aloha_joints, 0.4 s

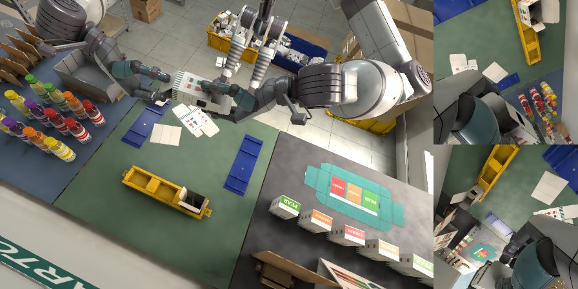R joints 95 45 -61 86 128 -73 113, 772 -65 318, -17 98 14, 0 14 -99, 24, tips 21 35 153, 30 79 155, 6 81 155. L joints 89 49 -55 104 109 -58 144, 750 39 321, 18 -98 9, 1 9 100, 38, tips 22 -28 153, 30 -86 155, 6 -87 156. Torso joints 450. Base. Camera 1068 157 711, -46 -9 -88, -41 91 12
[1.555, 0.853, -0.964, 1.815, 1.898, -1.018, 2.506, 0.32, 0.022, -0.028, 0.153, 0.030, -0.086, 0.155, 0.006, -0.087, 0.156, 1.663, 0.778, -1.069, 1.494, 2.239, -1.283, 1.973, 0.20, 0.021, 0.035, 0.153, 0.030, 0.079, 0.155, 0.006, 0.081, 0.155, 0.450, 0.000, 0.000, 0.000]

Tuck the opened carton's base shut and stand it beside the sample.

[1.554, 0.853, -0.963, 1.815, 1.898, -1.016, 2.506, 0.19, 0.022, -0.035, 0.152, 0.030, -0.080, 0.154, 0.006, -0.084, 0.154, 1.791, 0.778, -1.174, 1.521, 2.080, -1.348, 2.081, 0.23, 0.021, 0.033, 0.153, 0.030, 0.082, 0.155, 0.006, 0.081, 0.155, 0.451, 0.000, 0.000, 0.000]
